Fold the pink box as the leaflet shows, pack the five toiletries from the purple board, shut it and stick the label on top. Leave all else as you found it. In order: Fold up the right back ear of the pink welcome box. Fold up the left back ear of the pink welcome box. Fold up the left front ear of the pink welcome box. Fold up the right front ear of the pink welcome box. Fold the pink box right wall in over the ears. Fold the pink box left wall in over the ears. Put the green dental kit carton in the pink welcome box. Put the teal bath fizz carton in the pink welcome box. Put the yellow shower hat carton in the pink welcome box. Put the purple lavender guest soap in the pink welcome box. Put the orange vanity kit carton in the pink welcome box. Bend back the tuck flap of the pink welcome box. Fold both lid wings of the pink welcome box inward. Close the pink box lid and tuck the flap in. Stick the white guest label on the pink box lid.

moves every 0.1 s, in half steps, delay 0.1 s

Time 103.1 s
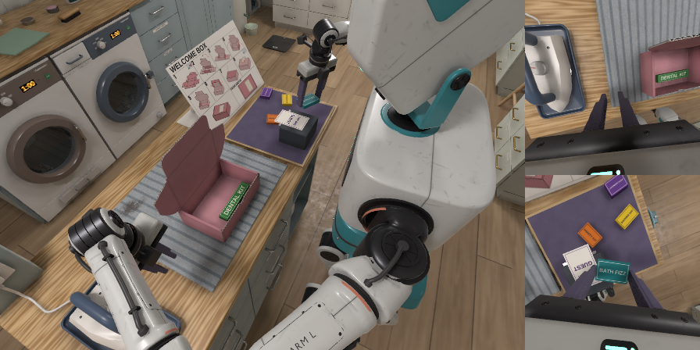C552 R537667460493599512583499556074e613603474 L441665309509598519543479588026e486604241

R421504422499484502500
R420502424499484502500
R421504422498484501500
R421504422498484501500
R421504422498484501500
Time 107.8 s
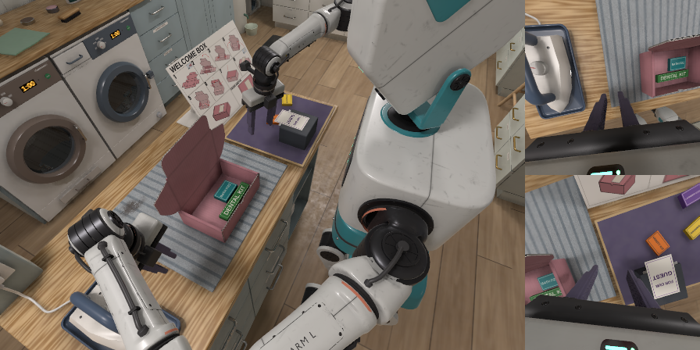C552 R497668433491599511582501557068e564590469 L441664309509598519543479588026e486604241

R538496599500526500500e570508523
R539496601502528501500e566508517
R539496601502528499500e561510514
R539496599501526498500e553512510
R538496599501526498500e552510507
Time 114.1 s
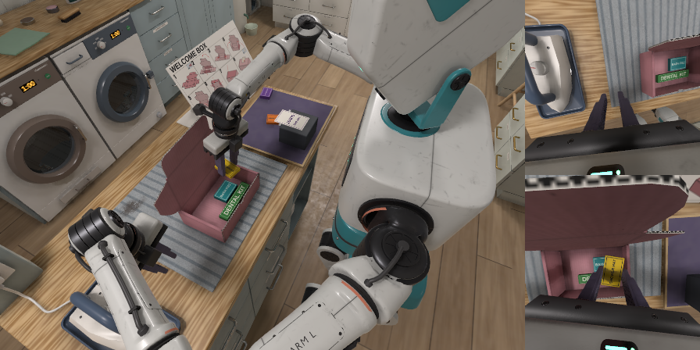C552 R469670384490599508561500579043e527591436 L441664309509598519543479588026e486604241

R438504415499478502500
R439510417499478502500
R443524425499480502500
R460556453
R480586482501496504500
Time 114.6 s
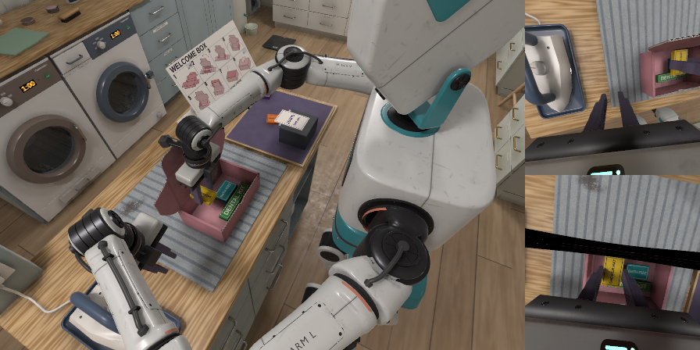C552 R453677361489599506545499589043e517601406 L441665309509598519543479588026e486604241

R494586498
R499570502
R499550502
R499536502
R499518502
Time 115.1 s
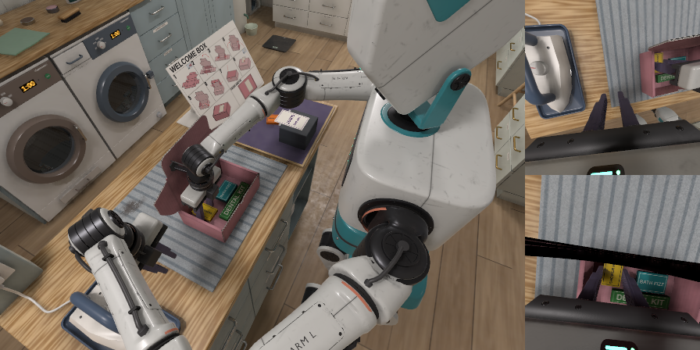C552 R452694361487599506544500590043e517610404 L441664309509598519543479588026e486604241

hold
hold
hold
R500500500500500500514
R500500500500500500509
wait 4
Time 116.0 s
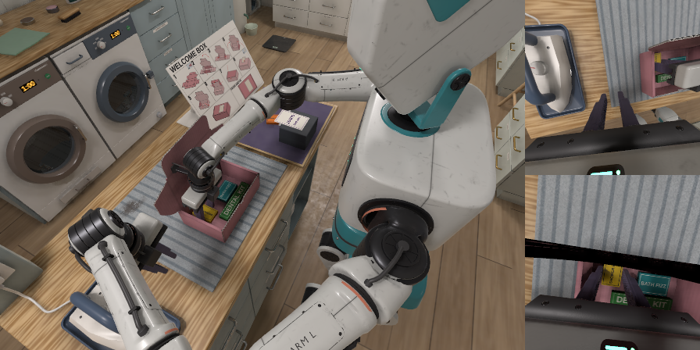C552 R452695361487599506544500590052e517611404 L441665309509598519543479588026e486604241

R500494500
R500460500
R499422502
R499402502
R505400506501502498500
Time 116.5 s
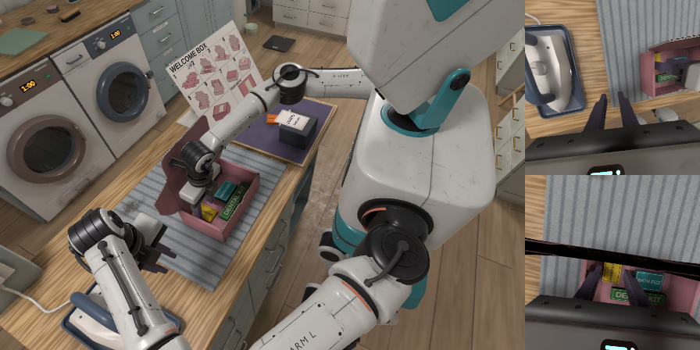C552 R452683361487599506544500590052e517603406 L441664309509598519543479588026e486604241

R523422530501508498500
R543450559498516499500e518452578
R558478580498522499500
R564496588501526498500
R566504588501526498500
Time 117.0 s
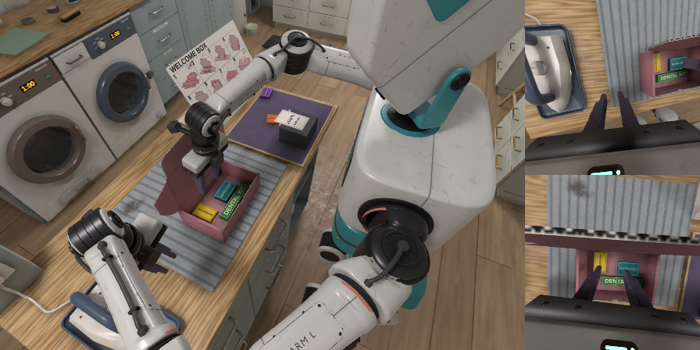C552 R462668374487599507555501583052e523591426 L441664309509598519543479588026e486604241

R566504588501526498500
R565504590501528498500
R565506590501528498500
R561504591499528498500
R556504594499526498510e562492566
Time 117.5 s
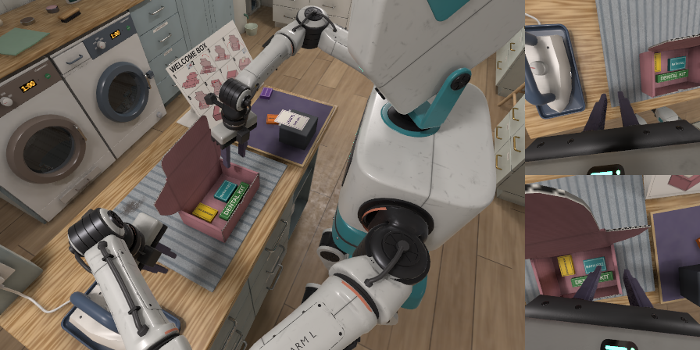C552 R477669396489599510572501569052e534589445 L441665309509598519543479588026e486604241

R550504598501526496500
R543504600501528498500
R534504604501528498500
R527502606501526498500
R520502608501526498500
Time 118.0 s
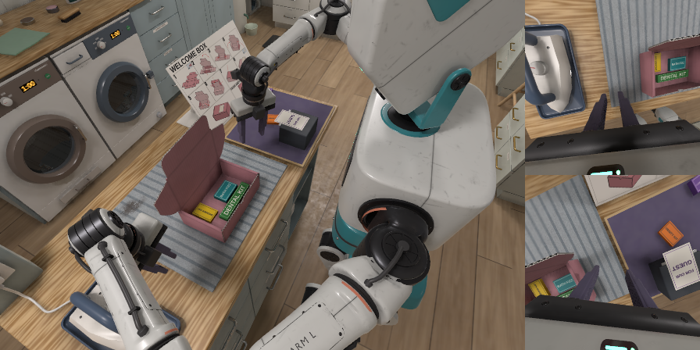C552 R490669426493599512589501546062e555590464 L441664309509598519543479588026e486604241

R516502609501526498500
R514502608502526499500e546502522
R514502606502526501500
R512500606502526501500
R514502608500526500500
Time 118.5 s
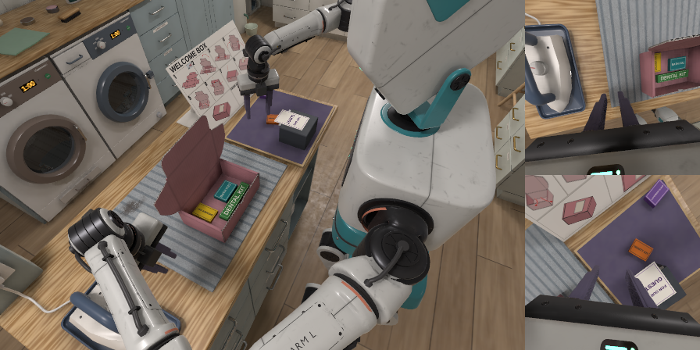C552 R495670455496599513597501523062e568592471 L441665309509598519543479588026e486604241

R514502608500526500500
R514502606502526499500
R514500606502526499500
R514500606502526501500e506500502
R512502608502526501500
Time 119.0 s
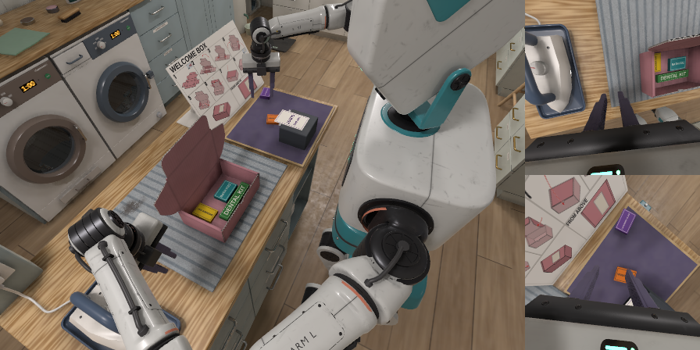C552 R498670482500599513600500501062e573595473 L441664309509598519543479588026e486604241

R512502606502526501500
R513510604502526501500
R513520598502524501500
R509538569502514501500
R503550538
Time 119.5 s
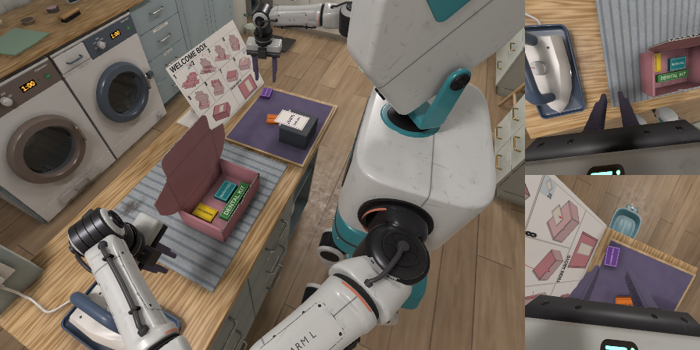C552 R502673512503599513597500475062e567599471 L441664309509598519543479588026e486604241

R498534514502500501500
hold
R498500499
hold
R500506500
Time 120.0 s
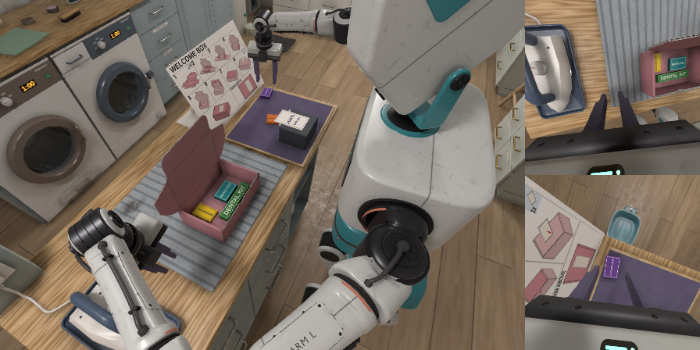C552 R502679515503599513597500475062e565601471 L441664309509598519543479588026e486604241

R499532498
R499556498
R498558499
R498546499500502500500
R499534498
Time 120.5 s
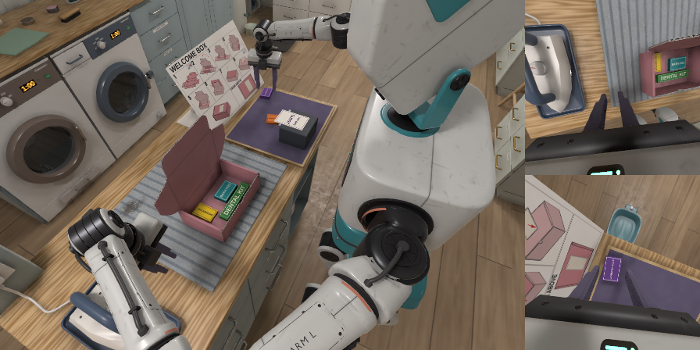C552 R502690515504599513597500475062e563607470 L441665309509598519543479588026e486604241

R499528498
R500516500
hold
hold
R500500500500500500464
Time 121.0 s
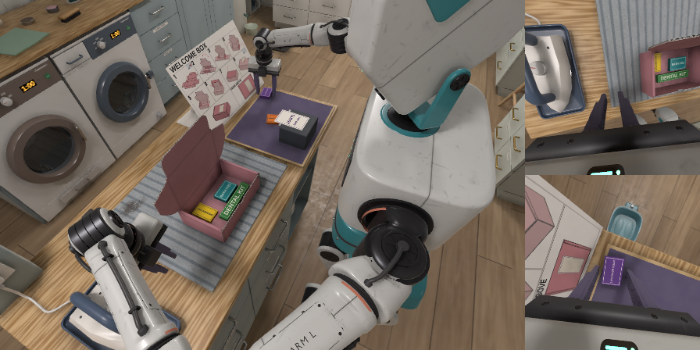C552 R502695515504599513597500474062e563609470 L441664309509598519543479588026e486604241

hold
hold
hold
hold
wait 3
R498460499
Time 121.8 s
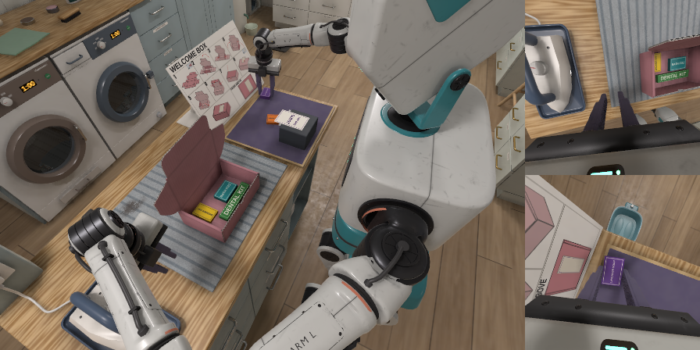C552 R502695515504599513597500474044e563609470 L441664309509598519543479588026e486604241

R498424491500498500500
R495424459500492500500
R492446427500484500500e536458511
R490468407500478500500
R487482396498476499500
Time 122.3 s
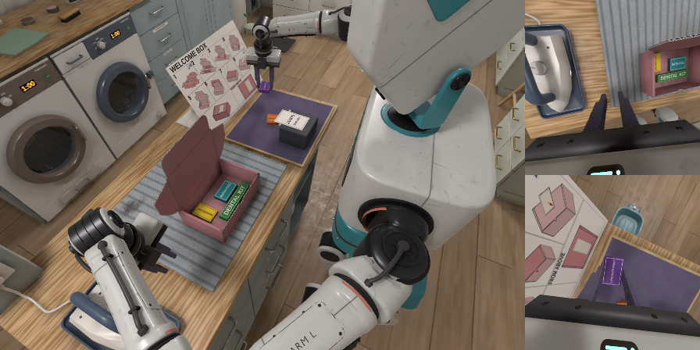C552 R500679504502599514598501482044e569600472 L441664309509598519543479588026e486604241

R486488392499474498500
R486488394499474498500
R486490392498474499500
R486490392498474499500
R486488394498474499500e480480490
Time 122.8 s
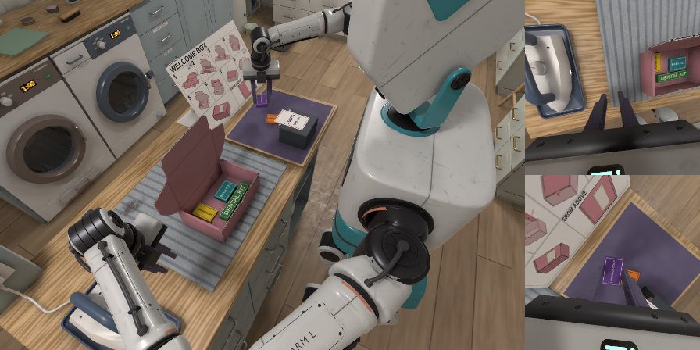C552 R497676475499599515600500507044e572596473 L441665309509598519543479588026e486604241

R486488394498474499500
R486488394498474499500
R488488394498474499500
R488488394498474499500
R486488394498474499500
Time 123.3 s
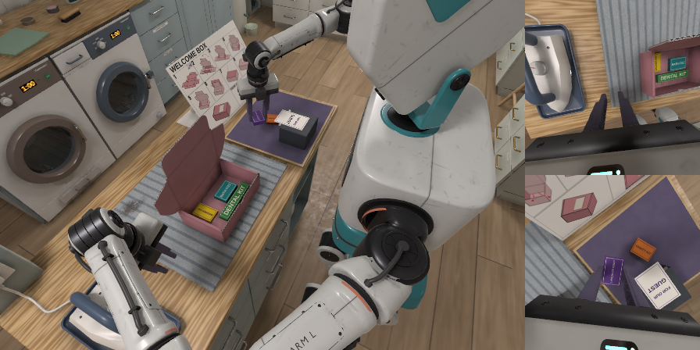C552 R493673446496599514595500531044e564592469 L441664309509598519543479588026e486604241

R486490394498474499500
R483490395500474500500e446486465
R476492397500474500500e440486457
R468492397499474502500e438488450
R461496401498474501500e435496443
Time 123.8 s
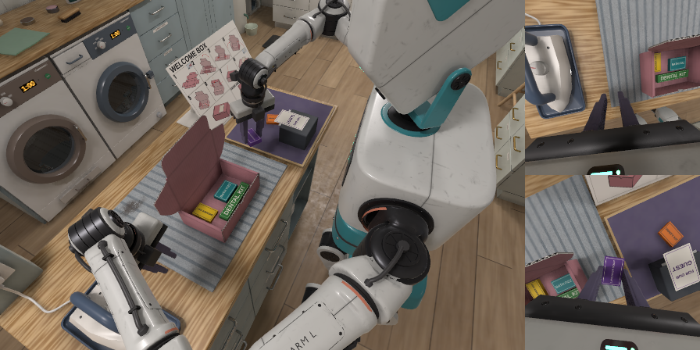C552 R488670417493599512585499553044e549589460 L441664309509598519543479588026e486604241

R454496403498474499500
R446500407498474499500
R441502412499474502500
R438502413499474502500
R436502412499474502500
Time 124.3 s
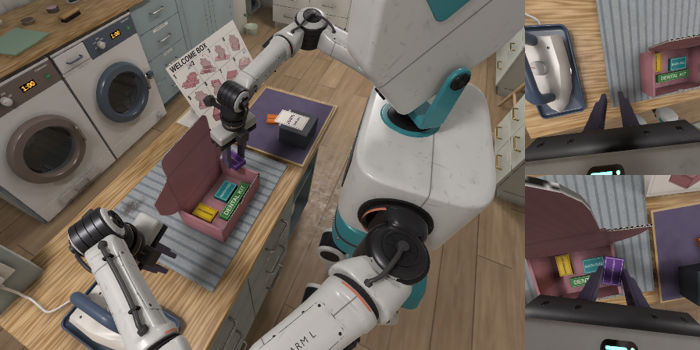C552 R473670389491599509567499574044e529591437 L441664309509598519543479588026e486604241

R436502412499474502500
R436502414499474502500
R436504414499474504500
R438512419499476504500
R453542440499484502500
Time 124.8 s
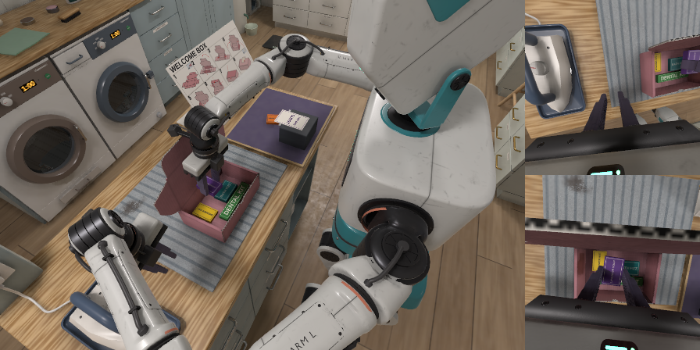C552 R456671365489599506548500588044e518597412 L441664309509598519543479588026e486604241

R470574466501492502500
R485580487501496504500
R494568500
R499552504
R499536504
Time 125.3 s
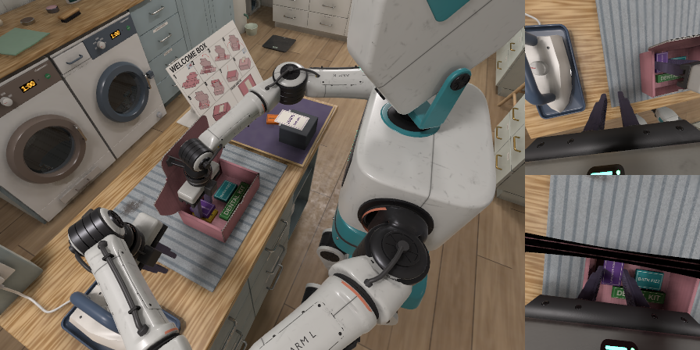C552 R452689360487599506544500590044e517608404 L441664309509598519543479588026e486604241

R500518500
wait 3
R499500502500500500515
R499500502500500500509
hold
hold
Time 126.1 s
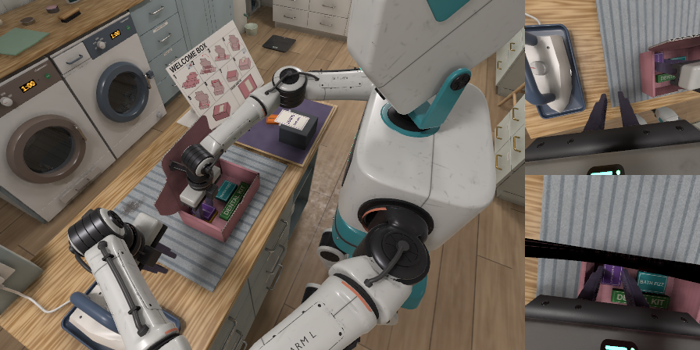C552 R452692360487599506544500590044e517609404 L441665309509598519543479588026e486604241

hold
hold
R500480500
R500442500
R501412502
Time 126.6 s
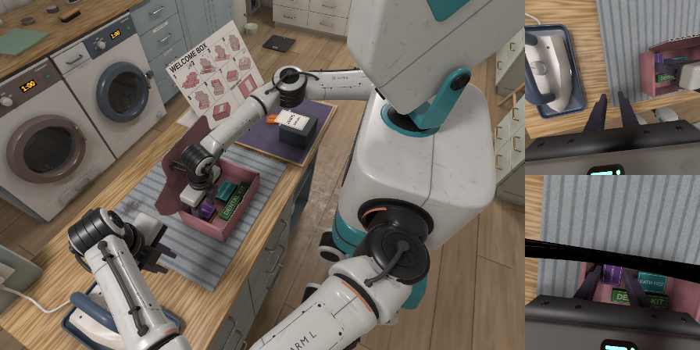C552 R452690360487599506544500590053e517608404 L441665309509598519543479588026e486604241

R505400506
R513416514501508498500
R524450530501522498500
R531482543501532498500e512474545
R534496548498536499500e512476550
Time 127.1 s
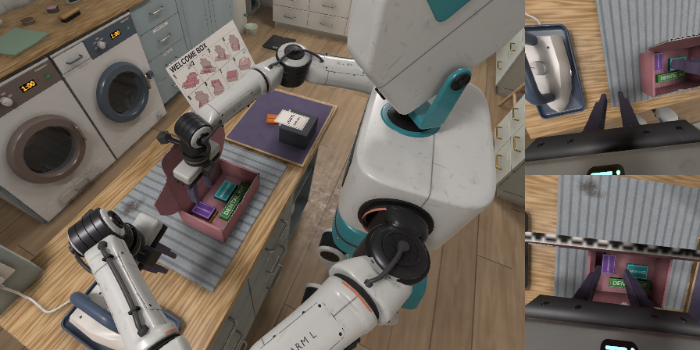C552 R456668365488599508553500585053e519594413 L441665309509598519543479588026e486604241

R534500548498538499500e513484548
R534500548501538498500
R534502548501536498500
R534502546501536498500
R534502546501536498500
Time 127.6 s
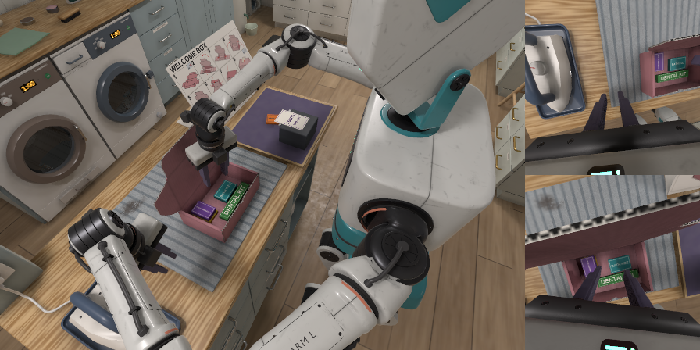C552 R465668378491599511579501561053e523591425 L441665309509598519543479588026e486604241

R534500548500536500500
R534500548500538500500
R534500548501538498500
R534502548501536498500
R534502548501536498500
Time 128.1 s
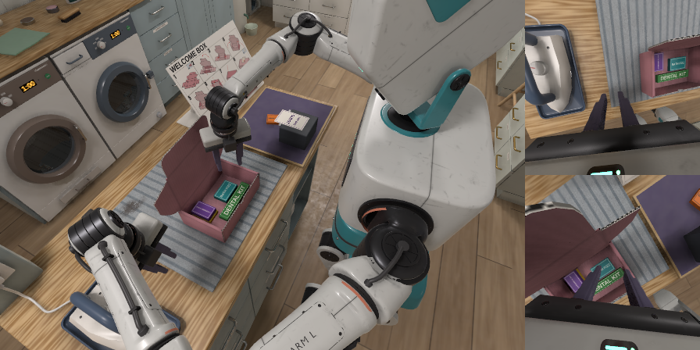C552 R474669391495599513595500530053e529588437 L441664309509598519543479588026e486604241

R534500546500536500500
R533500545500536500500
R531500549501536498500
R529500550501538498500
R529500550500538500507
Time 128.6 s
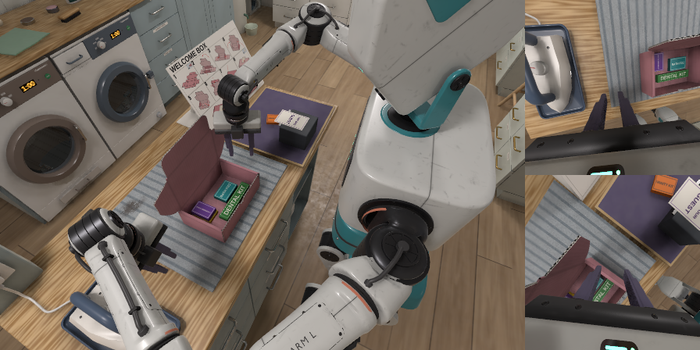C552 R482669403500599514600500499053e535588445 L441664309509598519543479588026e486604241

R529500550500536500500
R526498552501536498500e531492530
R525498551501536498500
R522498552500536500500
R522498552500536500500
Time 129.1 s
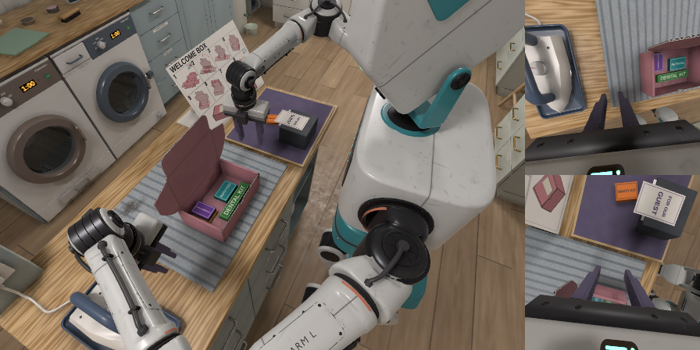C552 R490669418505599513592500461060e545586456 L441664309509598519543479588026e486604241

R521498554500536500500
R520498554501536498500
R518498553501536498500
R517496555500536500500
R516496557500538500500
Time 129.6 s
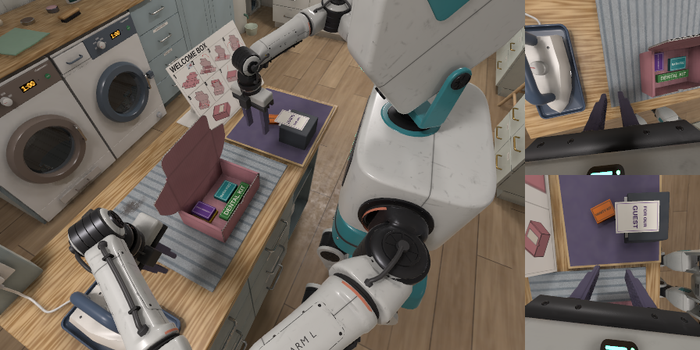C552 R495668433509599510574500432060e555587463 L441665309509598519543479588026e486604241

R517496555500538500500
R515498555500536500500e529498515
R515496555500536500500e528496512
R515496555500536500500
R517496555502536499500
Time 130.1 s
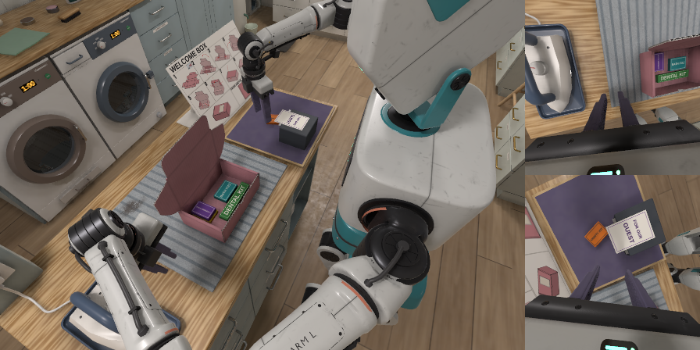C552 R500667448512599506546499411060e563588468 L441665309509598519543479588026e486604241

R517496555502536499500
R517496555500536500500
R517500555500536500500
R517504555500538500500
R516518553500534500500
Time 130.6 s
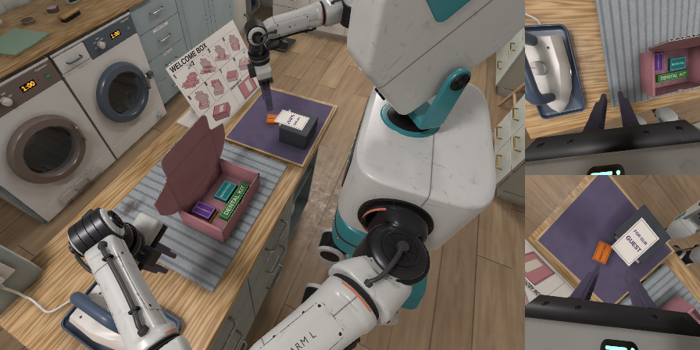C552 R504666463514599501512499401060e570590471 L441664309509598519543479588026e486604241

R514538550502526501500
R511554539502516501500
R506562521
R502550509500502500500
hold
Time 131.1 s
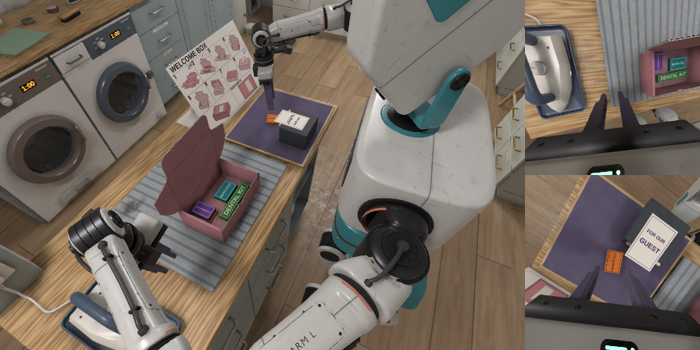C552 R507677473514599499495500400060e572595472 L441664309509598519543479588026e486604241

R500504500
hold
hold
R506528495e500500500
R509554490500502500500
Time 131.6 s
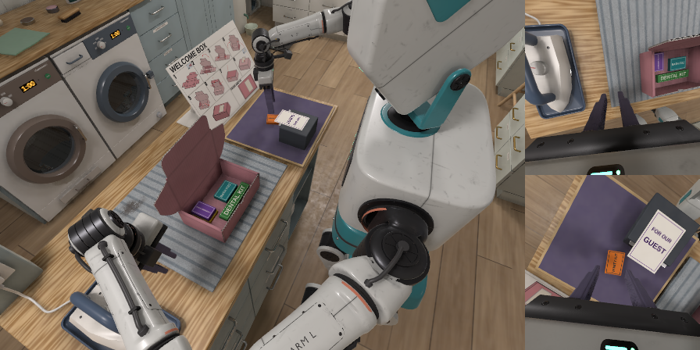C552 R507680473514599499494500400060e571596472 L441664309509598519543479588026e486604241

R509556490500504500500
R508544494
R507534496500502500500
R506526495
R503514497
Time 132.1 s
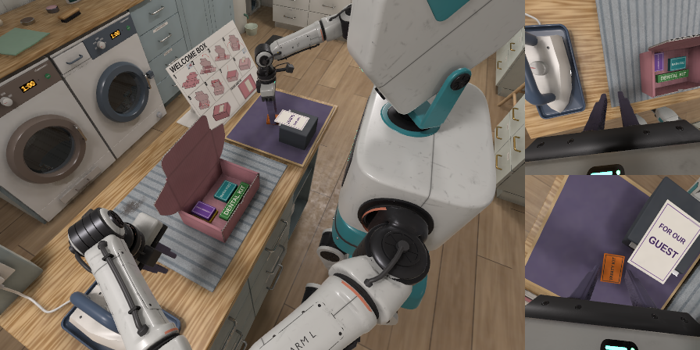C552 R510693471514599498492500400060e571600473 L441664309509598519543479588026e486604241

R500504500
hold
R500500500500500500470
hold
hold
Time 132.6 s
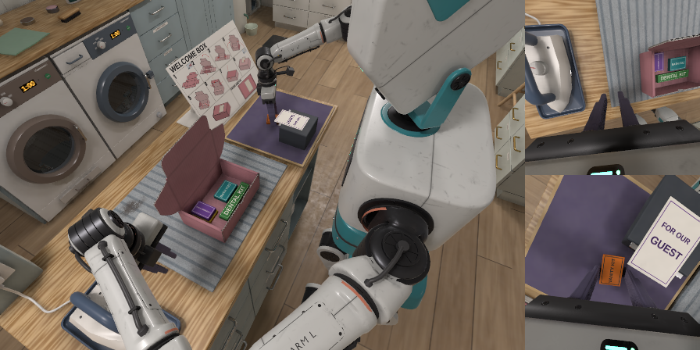C552 R510695471514599499492500400060e571600473 L441665309509598519543479588026e486604241

hold
hold
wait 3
R489464503
R477426506
R471404508
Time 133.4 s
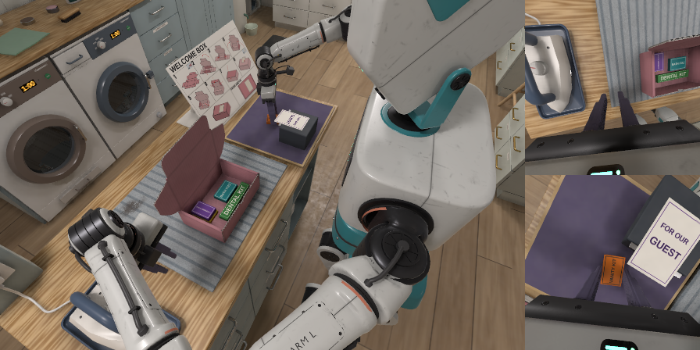C552 R508689471513599498492500400048e570598472 L441664309509598519543479588026e486604241

R470404504
R468412482500494500500
R469428457501486498500
R473460429501476498500e470470481
R479490410500468500500
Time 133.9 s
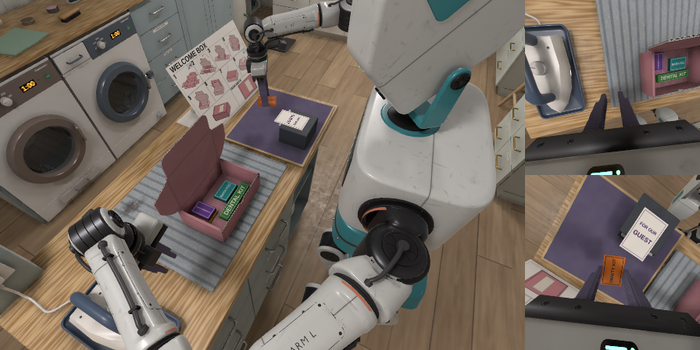C552 R500667466514599500499500400048e564589469 L441664309509598519543479588026e486604241

R481504401500464500500
R480506398500464500500
R481506401498464499500
R481506401498464499500
R480506400498464501500
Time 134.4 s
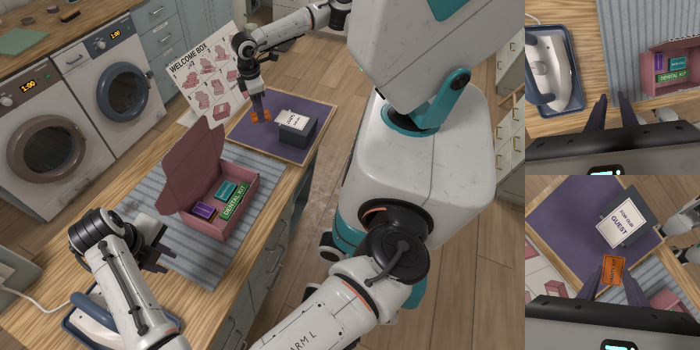C552 R495667439513599505533500406048e553587462 L441665309509598519543479588026e486604241

R478506400498464501500e447492459
R477506401500464500500
R475506403500464500500
R470506404498464499500
R463504406498464501500
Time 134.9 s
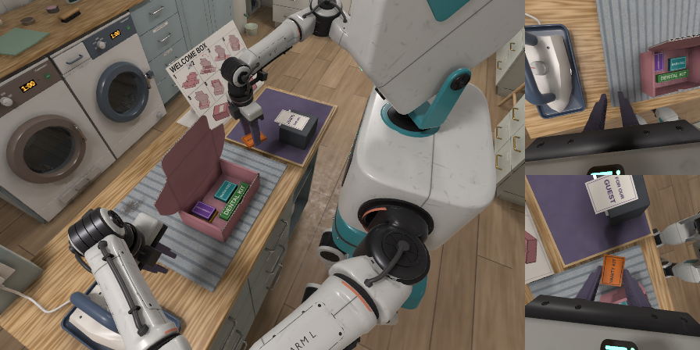C552 R489669414511599509560500420048e541586452 L441664309509598519543479588026e486604241

R461504407499464502500
R458504408499464502500
R456506410499464502500
R457514414499466502500
R467544436499476502500
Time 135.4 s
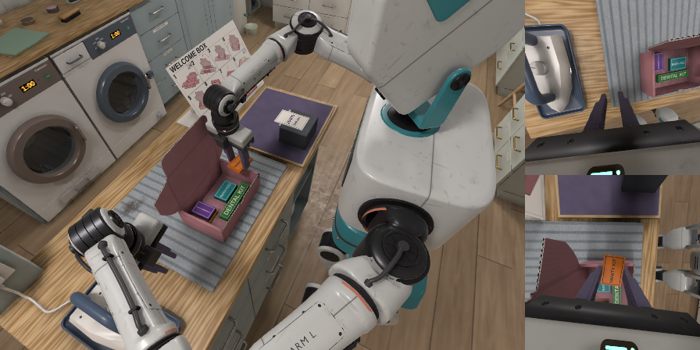C552 R478671386508599512585500448048e524590428 L441664309509598519543479588026e486604241

R480572461499486502500
R490576485e487536480
R497566497e493528489
R500548500
R502534501
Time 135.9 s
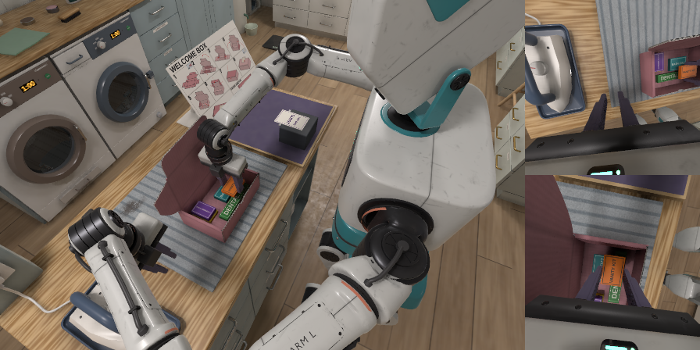C552 R474688379506599513590500456048e520600422 L441665309509598519543479588026e486604241

R500518500
hold
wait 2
R499498502500500500515
R500500500500500500509
R500500500
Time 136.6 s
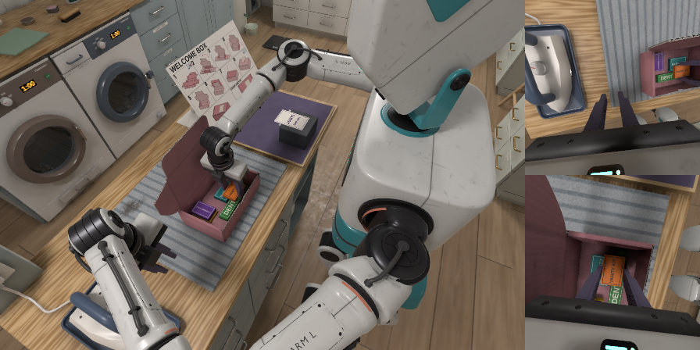C552 R474691379506599512590500456048e520601422 L441664309509598519543479588026e486604241

hold
hold
hold
R500480500
R500442500
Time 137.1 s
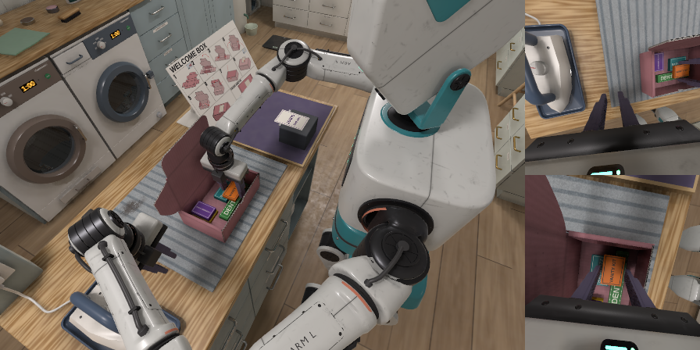C552 R474689379506599512590500456057e520600422 L441665309509598519543479588026e486604241

R501412502 L502480509499500502474
R506400508 L505446526498500506500
R510416515498492501460 L509418540497500510500
R515450521496478505460 L511406547497500510500e486460527
R519476527493470508460 L510404551497500510500e483452537
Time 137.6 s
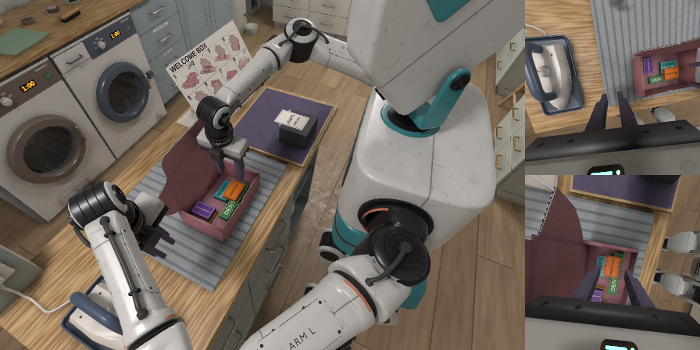C552 R476668382502599511593502463057e525588428 L443649317503598517544483588001e483599245

R521488529493466510500 L510408557495500509500
R522492532493466510460 L509416567495498509500
R521492533493466510500 L506424577497498510500
R522492532493466508500 L505438587497500510500
R523492530493466508500 L507452596497500512500
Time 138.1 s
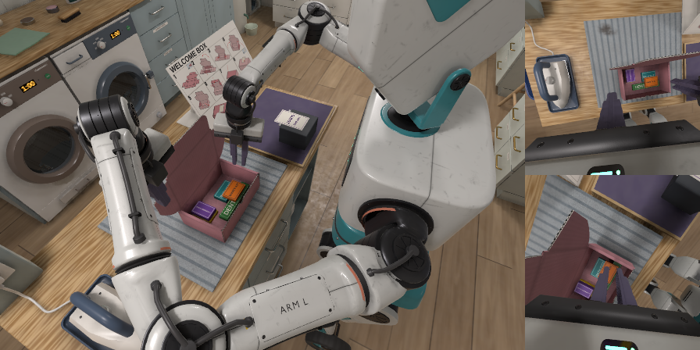C552 R482665390490599503599511494007e536587446 L445627336494599513545491589000e477587263

R520492531493466510500 L505462602497500512500
R519492535493466510500 L504470606499500510500e493464594
R515490534493466510500 L504476607499498510500e501466596
R513488533493466510500 L504478607499498512500e507470602
R508488536493466510500 L504496593497500510500e509484588
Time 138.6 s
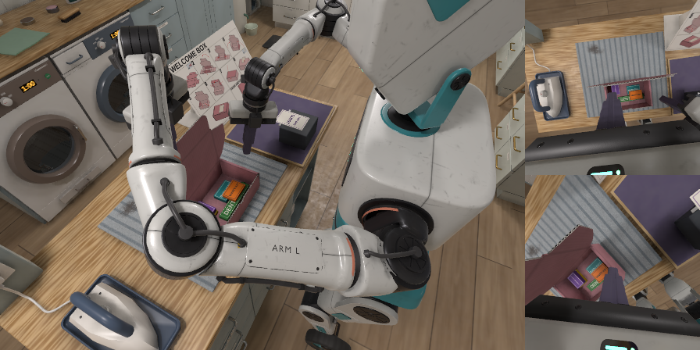C552 R486662399480598491594522525000e550589461 L446619365484598510544498590000e476577290

R506486537493466510500 L502520565498500506500
R502484536493466510500 L500530535501500504500
R497484532493466510500 L498518514
R494484534493466508500
R492482533493466510500
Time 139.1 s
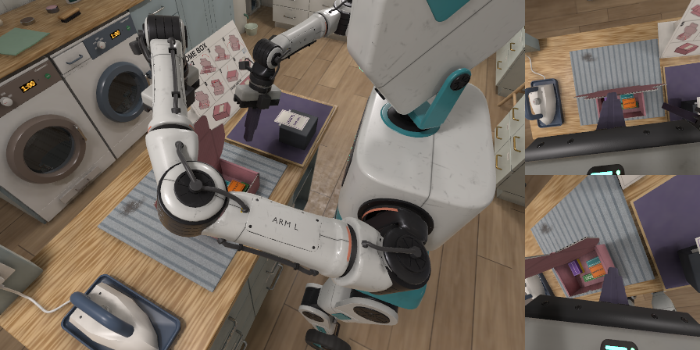C552 R486658409475594477579533552000e563594469 L446623374481598509544500590000e477578298

R490482533493466510500
R487482531495466511500e524508511
R485482531495466511500
R483482530493466510500
R483484530493466510500
